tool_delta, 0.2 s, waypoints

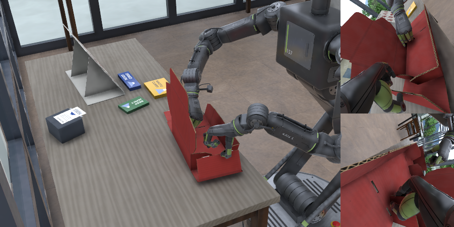R 7 956 1359, -45 87 -19, 45 4 -89, 0, tips 19 31 121, 21 45 124, 5 38 121, -12 47 122, -28 88 110. L 94 882 1117, -33 93 -17, 72 13 -68, 29, tips 16 -16 107, 16 -77 107, 6 -44 74, -10 -40 66, -22 -39 60. Base. Camera 975, -4 54 84, 100 7 0

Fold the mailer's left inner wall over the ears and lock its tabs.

R512501513499502499500t499525490i497483491m500499500r500501500l500501500 L510484501500500500499t500500500i500500500m500500500r500500500l500500500 B500500500
